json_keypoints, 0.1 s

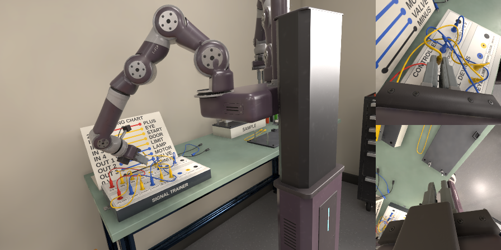R 300 -398 1180, 1 0 -100, -70 -71 0, 13. L 353 358 932, 25 -70 -68, -94 -34 0, 11. Base. Camera -433 628 1240, 82 -54 -22, -57 -81 -12
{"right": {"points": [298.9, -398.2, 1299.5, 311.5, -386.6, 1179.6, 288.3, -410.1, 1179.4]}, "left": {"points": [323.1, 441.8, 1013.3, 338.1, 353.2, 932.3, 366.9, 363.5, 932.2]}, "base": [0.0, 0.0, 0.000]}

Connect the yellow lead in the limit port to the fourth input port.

{"right": {"points": [299.1, -398.4, 1299.4, 311.6, -386.6, 1179.5, 288.4, -410.1, 1179.3]}, "left": {"points": [325.5, 429.7, 992.9, 346.9, 341.9, 913.2, 366.1, 349.0, 913.2]}, "base": [0.1, -0.1, 0.000]}
